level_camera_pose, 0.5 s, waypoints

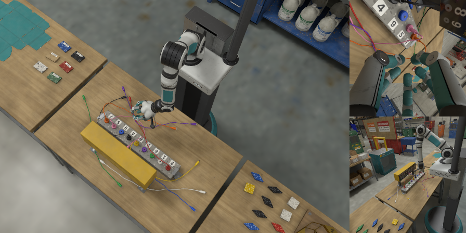R -123 1755 839, -70 70 11, -54 -62 57, 28, tips 0 -22 147, 21 -6 146, 13 18 146, -13 18 146, -21 -7 147. Base. Camera 1965, 5 90 42, 100 -6 0
R469939460430570511446438557028t500500500i500500500m500500500r500500500l500500500 B500500500

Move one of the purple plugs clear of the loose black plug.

R460941474435570529494457590028m500500501r500501500
